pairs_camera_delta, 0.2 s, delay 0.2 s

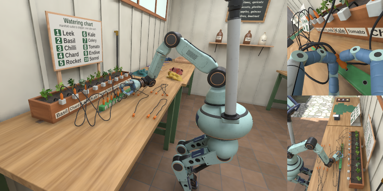R -161 -45 1093, -83 27 -49, -23 63 74, 5, tips 0 -6 132, 14 9 132, -9 2 131. Base. Camera 418, 6 -94 -35

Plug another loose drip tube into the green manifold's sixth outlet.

position x=-2 y=+7 z=+0 grip=-5 thumb thumb_x=+0 thumb_y=+5 thumb_z=-4 index index_x=-9 index_y=-7 index_z=-6 middle middle_x=+8 middle_y=-1 middle_z=-5
